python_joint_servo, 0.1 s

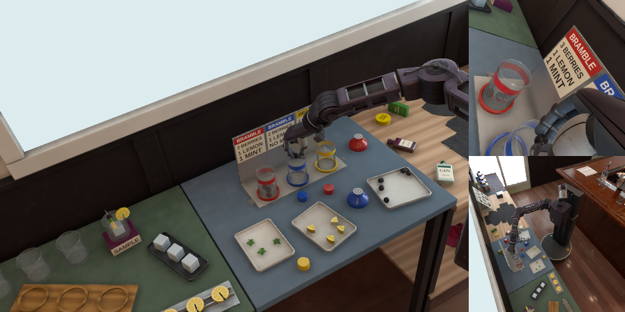R joints 90 27 -106 72 -103 41 -151, 643 -72 104, 0 0 -100, 91 42 0, 8, tips 13 28 105, 20 49 105, 5 49 105, -8 35 51, -18 34 47. Torso joints 548. Base. Camera -58 633 966, 63 -44 -64, -66 -74 -14
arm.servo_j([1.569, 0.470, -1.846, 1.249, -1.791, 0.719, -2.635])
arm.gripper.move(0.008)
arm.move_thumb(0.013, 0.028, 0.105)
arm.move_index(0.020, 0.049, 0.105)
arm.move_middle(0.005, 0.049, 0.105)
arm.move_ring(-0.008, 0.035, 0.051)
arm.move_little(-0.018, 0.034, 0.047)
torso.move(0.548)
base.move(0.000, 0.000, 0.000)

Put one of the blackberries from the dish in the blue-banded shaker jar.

arm.gripper.move(0.009)
arm.move_thumb(0.013, 0.027, 0.104)
arm.move_index(0.020, 0.050, 0.105)
arm.move_middle(0.005, 0.050, 0.105)
